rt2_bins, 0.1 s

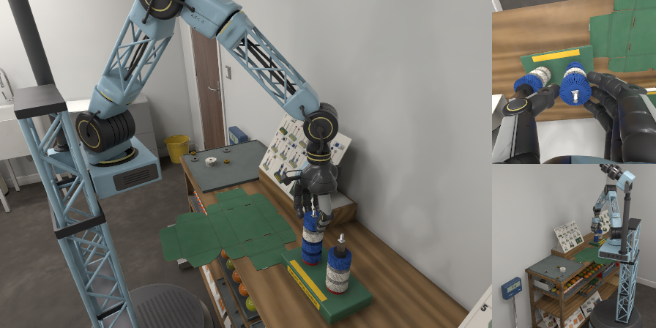R 450 -563 204, -1 -1 -100, 36 93 -1, 52, tips 0 -37 176, 30 30 177, 0 39 179, -30 31 177. Base. Camera -86 -1053 740, 48 75 -45, 83 -56 -5

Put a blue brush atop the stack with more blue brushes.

0 128 128 129 128 128 128 165 128 128 128 128 129 128 128 128 128 128 128 128 128 128 128
